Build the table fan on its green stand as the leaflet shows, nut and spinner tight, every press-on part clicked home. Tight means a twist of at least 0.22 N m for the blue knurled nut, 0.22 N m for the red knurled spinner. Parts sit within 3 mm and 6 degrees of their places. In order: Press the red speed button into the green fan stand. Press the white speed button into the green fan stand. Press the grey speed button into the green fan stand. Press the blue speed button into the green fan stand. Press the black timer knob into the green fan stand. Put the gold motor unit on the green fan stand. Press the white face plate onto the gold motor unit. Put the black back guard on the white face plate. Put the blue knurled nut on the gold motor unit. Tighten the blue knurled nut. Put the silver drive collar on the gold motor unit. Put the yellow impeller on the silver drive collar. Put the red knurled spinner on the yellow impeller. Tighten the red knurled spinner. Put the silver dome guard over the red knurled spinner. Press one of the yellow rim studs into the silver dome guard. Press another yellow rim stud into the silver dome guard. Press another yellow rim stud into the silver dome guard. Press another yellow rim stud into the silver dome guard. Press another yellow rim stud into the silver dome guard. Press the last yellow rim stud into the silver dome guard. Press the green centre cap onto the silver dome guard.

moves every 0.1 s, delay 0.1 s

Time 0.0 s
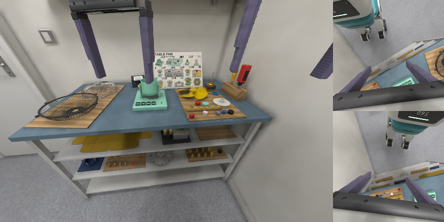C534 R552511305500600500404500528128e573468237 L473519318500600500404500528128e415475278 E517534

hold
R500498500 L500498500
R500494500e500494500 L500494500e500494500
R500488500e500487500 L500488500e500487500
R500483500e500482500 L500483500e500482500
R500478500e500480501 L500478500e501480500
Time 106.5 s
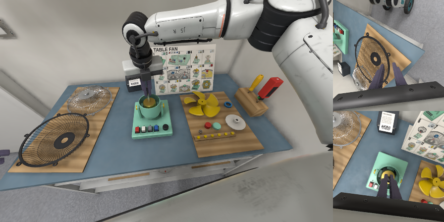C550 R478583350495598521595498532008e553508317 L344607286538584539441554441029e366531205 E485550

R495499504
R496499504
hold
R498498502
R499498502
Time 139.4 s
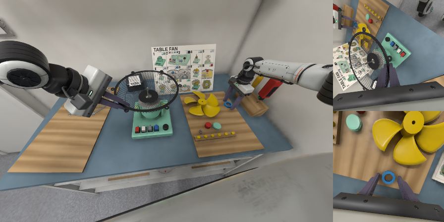C550 R599627374500600500475500597066e608536303 L460578325534584542452554431007e381507249 E485550

L501505500
L500507500
L500510500
L500511499
L500507500
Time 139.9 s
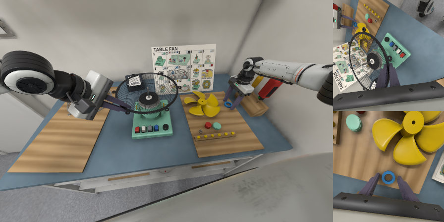C550 R599627374500600500475500597066e608536303 L461582325534584542453554430007e381509250 E485550

L500502500
hold
hold
R500500500500500500470 L500500500500500500521
hold
hold
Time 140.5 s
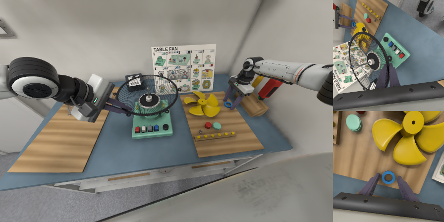C550 R599626374500600500475500597066e608536303 L461584325534584542453554430007e381510250 E485550

hold
L500500500
hold
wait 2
R498487500500499500500 L496490495
R495473499500497500500 L490480489
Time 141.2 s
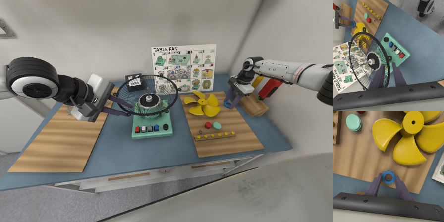C550 R599625374500600500475500597047e609535302 L460582324534584542453554430028e380509249 E485550

R485459497500493500500 L484473481499500502500e490490476
R473452495500487500500 L478473473496500503512e490488471
R462453494500481500500 L470476465493500505500
R454457492499477500500 L463480459490500508500
R449462492499475500500 L461483457489501509500
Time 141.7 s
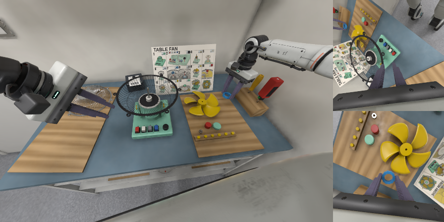C550 R585603372500600501453499588047e611528301 L448569311529588537451547427028e375506236 E485550

R447467492499473500500 L462483456489501509500
R444470491499472500500e481483512 L461483456489500509500
R442472490500472500500 L461483456489500509500
R442474490500471500500 L461484455488500509500e496502475
R442476491499471500500 L461484456488500509500e497503477
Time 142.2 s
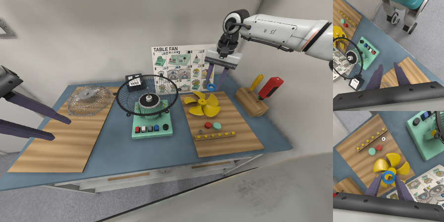C550 R555585367501600501415500552047e602520307 L427560287514597519444524420040e370507219 E485550

R441478491499471501500 L461486457489500509500e497507479
R441478491500471501500 L464488460489500508500e497508482
R441478490500470500500 L473494469491499506500
R440479490500470500500 L482499480494499505500
R440481491500470500500 L491501491
